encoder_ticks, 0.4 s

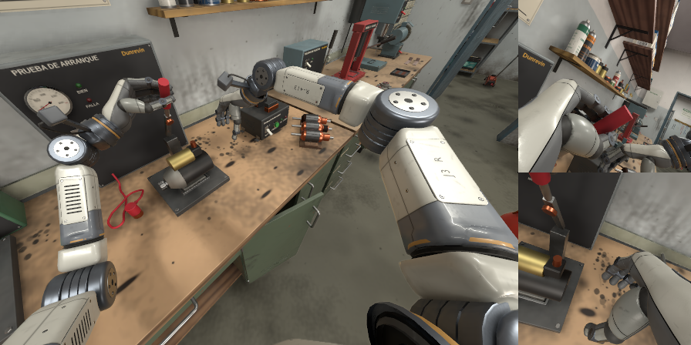R joints 99 25 -96 63 -77 49 -165, 605 -27 1055, -5 27 -96, 90 43 7, 68, tips 15 5 124, 21 88 125, 4 88 125, -12 88 121, -28 91 109. L joints 40 19 -1 86 93 -48 7, 581 100 1188, 21 -97 -10, -83 -12 -54, 9, tips 15 -33 124, 21 -57 125, 4 -56 125, -12 -58 121, -28 -60 109. Torso joints 581. Camera 118 -18 1372, 66 -15 -74, -22 -97 0
3175,2330,958,2764,1173,2604,175,68,15,5,124,21,88,125,4,88,125,-12,88,121,-28,91,109,2506,2260,2042,3029,3107,1507,2124,9,15,-33,124,21,-57,125,4,-56,125,-12,-58,121,-28,-60,109,581

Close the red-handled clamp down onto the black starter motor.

3177,2331,957,2768,1171,2603,179,68,15,5,124,20,88,125,4,88,125,-12,88,122,-27,91,109,2440,2267,2046,3097,3139,1449,1937,0,16,-43,121,21,-52,124,4,-54,124,-12,-57,120,-27,-58,109,581
